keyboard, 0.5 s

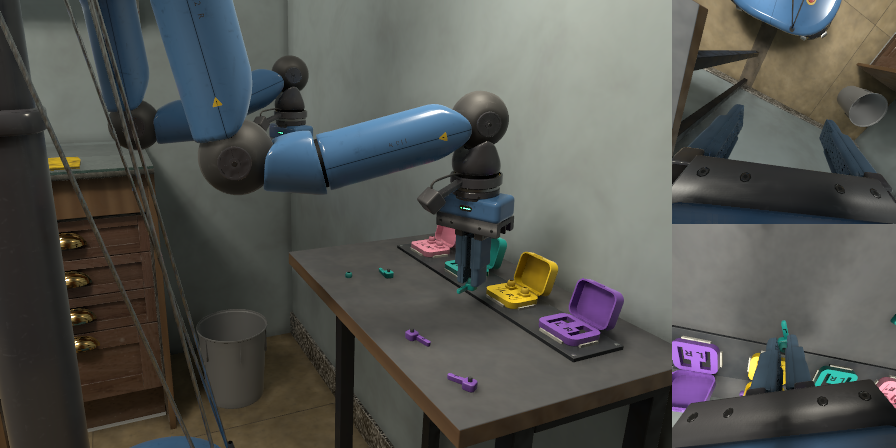R 200 303 744, 5 100 4, -73 1 69, 11. L -93 262 1158, 0 100 0, -66 0 75, 94. Base. Camera 358, 0 29 96, 100 -1 0

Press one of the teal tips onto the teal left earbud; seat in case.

R> d11 w115 e20 x11
